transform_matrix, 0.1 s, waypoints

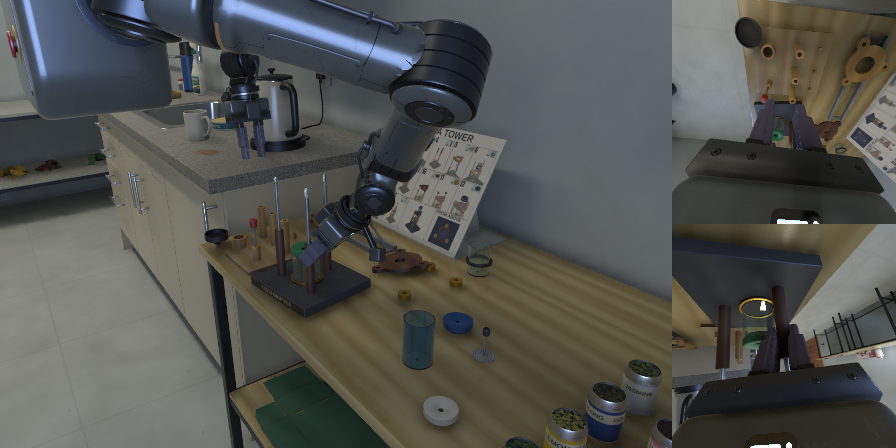R 323 -85 865, -31 59 -75, -88 -47 0, 17. L 352 220 1007, -1 -17 -99, 100 -8 0, 28. Base. Camera -133 -895 1312, 50 78 -38, 84 -55 -2
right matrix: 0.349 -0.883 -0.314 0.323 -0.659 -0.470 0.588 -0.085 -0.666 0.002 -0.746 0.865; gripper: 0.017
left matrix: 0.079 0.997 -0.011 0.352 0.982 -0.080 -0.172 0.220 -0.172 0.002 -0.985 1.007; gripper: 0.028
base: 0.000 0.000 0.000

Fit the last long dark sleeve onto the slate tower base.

right matrix: 0.344 -0.886 -0.310 0.323 -0.664 -0.463 0.587 -0.085 -0.664 0.004 -0.748 0.865; gripper: 0.028
left matrix: 0.087 0.996 -0.015 0.351 0.981 -0.088 -0.175 0.220 -0.175 0.001 -0.985 1.006
base: 0.001 0.000 0.000
